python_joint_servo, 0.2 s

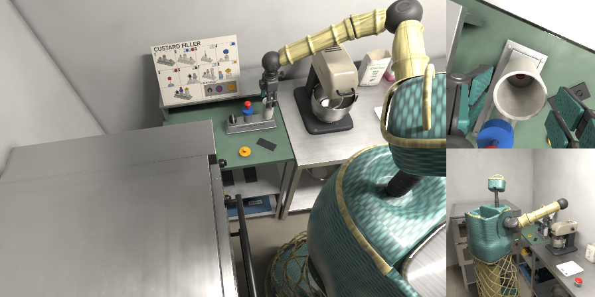R joints 120 39 47 105 109 63 165, 739 -200 183, 0 0 -100, -93 38 0, 72. Torso joints 778. Base. Camera 18 475 1213, 49 -26 -83, -57 -82 -8
arm.servo_j([2.100, 0.675, 0.821, 1.831, 1.900, 1.104, 2.877])
arm.gripper.move(0.072)
torso.move(0.778)
base.move(0.000, 0.000, 0.000)

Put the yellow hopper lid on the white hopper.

arm.servo_j([2.131, 0.679, 0.854, 1.848, 1.907, 1.137, 2.777])
